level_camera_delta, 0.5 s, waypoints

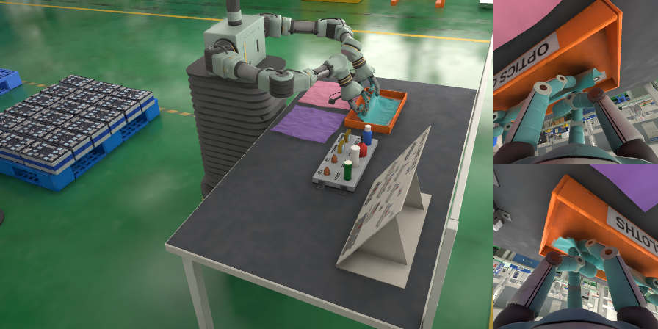R 411 947 1637, 44 86 -24, 47 0 88, 10, tips 0 24 112, 10 6 147, -4 -2 143. L 501 946 1806, 45 86 -24, 47 0 88, 12, tips 0 -26 107, 8 -4 146, -7 -1 146. Base. Camera 990, -5 58 81, 100 9 0

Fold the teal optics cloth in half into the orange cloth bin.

R500492500500500500490t500500500i494496497m503503499 L500492500500500500488t500500500i495503497m502498499 B500500500
